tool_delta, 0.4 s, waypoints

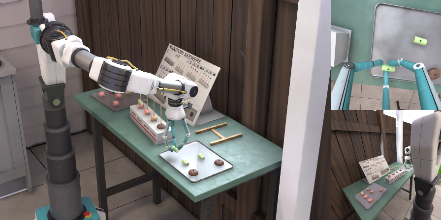R 29 1113 1869, 0 100 0, 20 0 -98, 17, tips 0 -14 199, 10 6 199, -16 10 200. Base. Camera 1156, -1 45 89, 100 1 0

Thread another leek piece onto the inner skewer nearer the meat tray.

R487447393500500512485t500505499i497501500m509491497
